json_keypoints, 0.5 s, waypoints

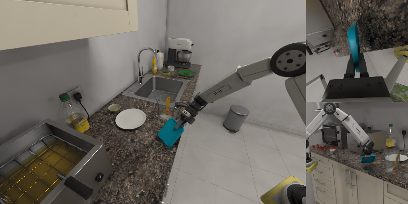R 536 174 97, -16 74 -66, 14 -64 -75, 10. Camera 192 448 554, 76 -30 -58, -37 -93 0
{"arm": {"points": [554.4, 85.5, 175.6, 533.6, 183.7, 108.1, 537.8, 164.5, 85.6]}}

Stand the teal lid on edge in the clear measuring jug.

{"arm": {"points": [619.7, 127.9, 294.3, 588.6, 177.1, 188.6, 602.3, 157.0, 178.5]}}
